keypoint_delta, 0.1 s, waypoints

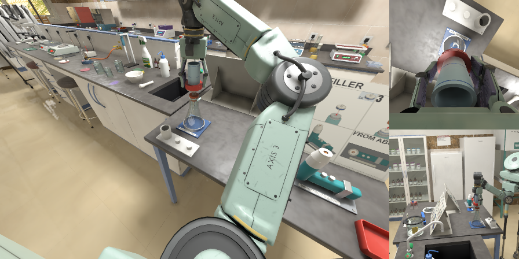R -3 214 510, 0 100 0, -99 0 17, 70. Base. Camera 446, 0 68 73, 100 0 0

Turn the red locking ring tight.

R500500500480499464521499535 B500500500
